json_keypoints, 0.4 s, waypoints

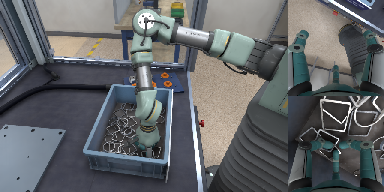R 365 -396 19, 1 0 -100, -65 -76 0, 19, tips 0 -18 132, 15 9 132, -15 9 133. L 481 108 378, 0 0 -100, 0 -100 0, 142, tips 0 82 147, 71 -41 147, -71 -41 147. Base. Camera 702 -100 703, -55 -51 -65, -68 74 0
{"right": {"points": [363.4, -395.9, 138.9, 377.3, -381.5, 19.0, 351.9, -411.1, 18.9], "thumb": [0.0, -17.7, 132.4], "index": [15.3, 8.6, 132.5], "middle": [-15.0, 8.8, 132.6]}, "left": {"points": [481.1, 107.4, 497.5, 480.9, 26.5, 377.4, 480.7, 188.6, 377.6], "thumb": [0.0, 82.0, 146.6], "index": [71.1, -41.1, 146.5], "middle": [-71.1, -41.1, 146.5]}, "base": [0.0, 0.0, 0.000]}

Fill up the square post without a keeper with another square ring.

{"right": {"points": [364.2, -395.4, 137.3, 374.0, -385.9, 17.3, 356.9, -405.8, 17.2], "thumb": [0.0, -10.8, 132.5], "index": [9.0, 5.4, 132.7], "middle": [-8.7, 4.6, 132.7]}, "left": {"points": [481.4, 107.7, 497.5, 481.2, 26.7, 377.5, 480.9, 188.8, 377.6]}}
